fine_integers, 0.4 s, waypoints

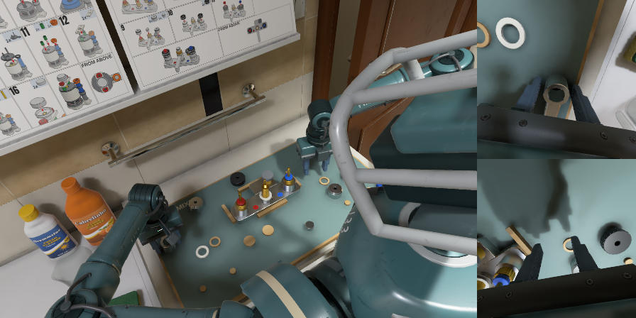R 448 -174 892, 0 0 -100, -33 -94 0, 47. L 478 304 866, 0 0 -100, 7 100 0, 50. Base. Camera -57 310 1661, 63 -29 -72, -50 -86 -9
44834,-17379,89235,30964,-5251,-34,4740,47843,30389,86591,1031,31372,42,4971,0,0,0

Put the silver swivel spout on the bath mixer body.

56828,-28846,88741,30969,-5243,58,4740,47836,30386,86599,1030,31374,43,4971,12,6,2
